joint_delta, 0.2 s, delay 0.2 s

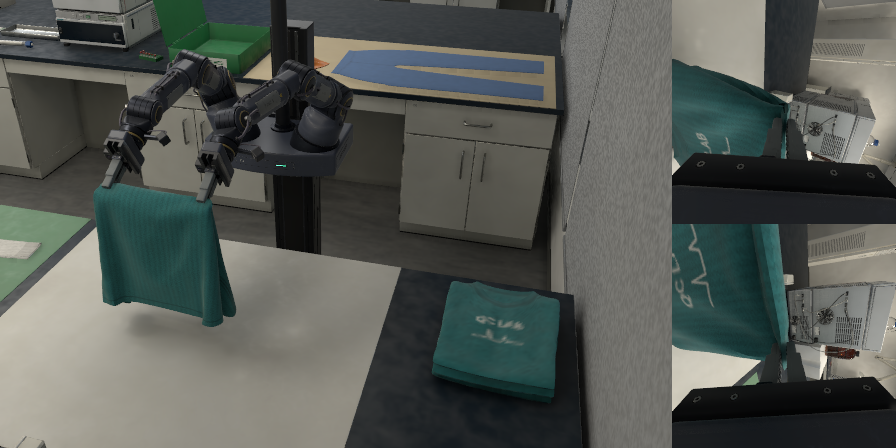R joints -22 67 -39 30 8 28 -81, 862 -117 374, 88 -1 -47, 47 0 88, 7. L joints -14 65 -8 29 -32 30 112, 863 118 374, 88 -1 -47, 47 -1 88, 6. Torso joints 572. Base. Camera 2052 734 1128, -82 -21 -53, -25 97 0

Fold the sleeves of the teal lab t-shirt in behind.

R501502500497500498501498 L501502500497500498500499 B500500500
